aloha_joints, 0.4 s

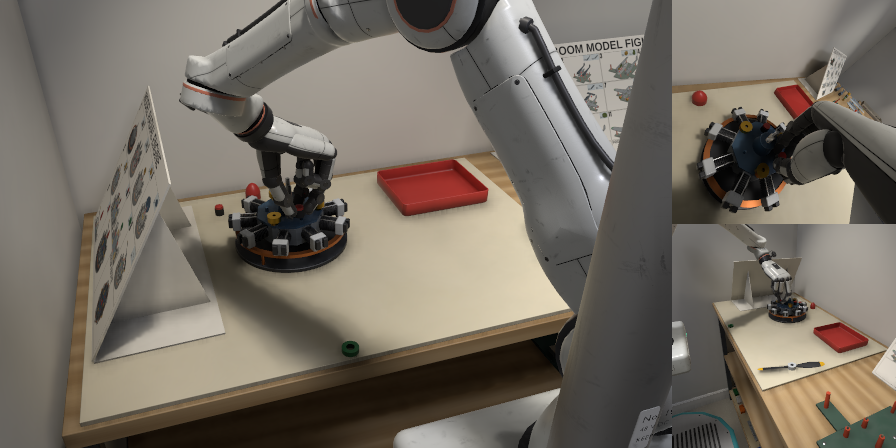R joints -30 32 88 -66 82 88, 660 177 110, 1 -3 -100, 44 -90 4, 6, tips 21 54 176, 34 80 178, 8 84 178, -14 61 79, -31 59 72. Torso joints 508. Base. Camera -248 370 628, 82 -24 -52, -29 -96 -2
[-0.518, 0.559, 1.532, -1.147, 1.436, 1.542, 0.05, 0.021, 0.054, 0.176, 0.034, 0.080, 0.178, 0.008, 0.084, 0.178, -0.014, 0.061, 0.079, -0.031, 0.059, 0.072, 0.508, 0.000, 0.000, 0.000]

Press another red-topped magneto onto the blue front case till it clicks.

[-0.519, 0.570, 1.527, -1.147, 1.433, 1.547, 0.00, 0.020, 0.066, 0.172, 0.033, 0.077, 0.177, 0.008, 0.076, 0.175, -0.015, 0.061, 0.079, -0.030, 0.059, 0.073, 0.508, 0.000, 0.000, 0.000]
